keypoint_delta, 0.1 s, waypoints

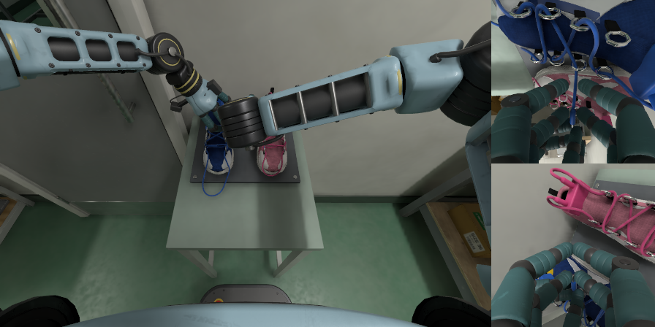R 13 373 406, 8 63 77, 37 70 -61, 0, tips 19 -6 130, 19 7 130, -19 8 131, -19 -8 131. L -46 400 408, 53 85 5, 1 -6 100, 9, tips 19 13 131, 19 -12 131, -19 -12 131, -19 12 131. Base. Head 0 55. Camera 1371, 0 83 56, 100 0 0

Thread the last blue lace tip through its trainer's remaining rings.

R500500500498500500498500500t500502500i500496499m500496498r500505498 L501501500501500495500500504t500499500i500502500m500502500r500498500 B500500500 E500499
